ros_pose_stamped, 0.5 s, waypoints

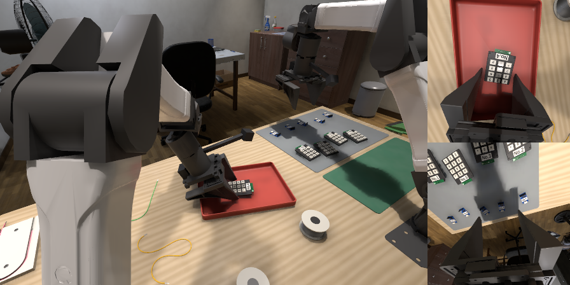R 470 -346 114, 9 -2 -100, 8 100 -1, 74. L 339 -3 16, -20 -38 -90, -89 46 0, 64. Camera 11 195 396, 77 -35 -54, -44 -90 -4
right_pose: {position: {x: 0.4699, y: -0.3464, z: 0.1138}, orientation: {x: 0.040, y: 0.998, z: -0.006, w: 0.047}}
right_gripper: {position: 0.0745}
left_pose: {position: {x: 0.3394, y: -0.0026, z: 0.0160}, orientation: {x: 0.507, y: -0.834, z: 0.114, w: 0.187}}
left_gripper: {position: 0.0639}

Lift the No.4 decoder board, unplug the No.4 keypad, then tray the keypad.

right_pose: {position: {x: 0.4696, y: -0.3464, z: 0.1135}, orientation: {x: 0.040, y: 0.998, z: -0.006, w: 0.046}}
right_gripper: {position: 0.0741}
left_pose: {position: {x: 0.3374, y: 0.0023, z: 0.0482}, orientation: {x: 0.508, y: -0.833, z: 0.110, w: 0.188}}
left_gripper: {position: 0.0749}
